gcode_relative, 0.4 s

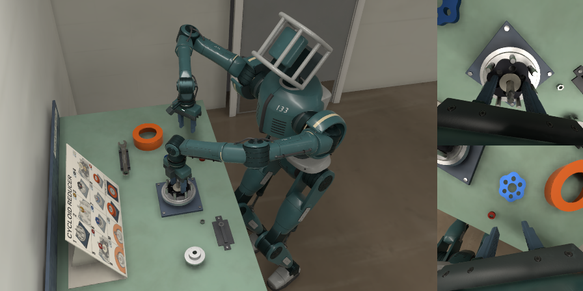R 360 -226 150, 0 0 -100, 42 -91 0, 46. L 518 -29 72, 0 1 -100, -18 98 1, 49. Base. Camera 1072 1039 1408, -41 -60 -68, -84 55 3

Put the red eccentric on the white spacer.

T1 G91 G1 X-5.3 Y9.2 Z-11.1
T2 G91 G1 X-0.1 Y0.1 Z14.0 A0.0 B0.0 C0.0 S55.8
